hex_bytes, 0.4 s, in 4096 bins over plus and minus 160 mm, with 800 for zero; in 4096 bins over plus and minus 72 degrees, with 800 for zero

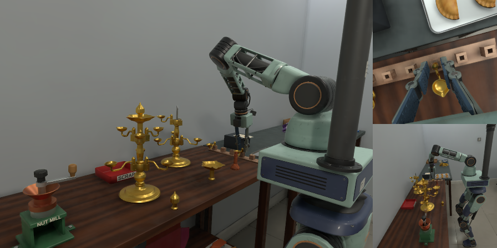R 301 353 1330, 13 98 15, 73 1 -69, 27. Base. Camera 413, 1 18 98, 100 -3 0

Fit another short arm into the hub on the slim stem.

7FC800822800800800FF2800800800
